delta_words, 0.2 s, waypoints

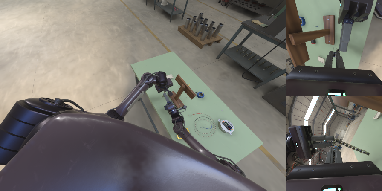R 166 634 378, -38 -22 90, 32 88 35, 4. L 173 610 407, 36 90 24, -86 42 -30, 9. Base. Camera 790, 0 86 51, 100 0 0

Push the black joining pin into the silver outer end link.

R right 4 up 2 away 1 tipaway 0 close 4 L right 0 close 9 B500499501
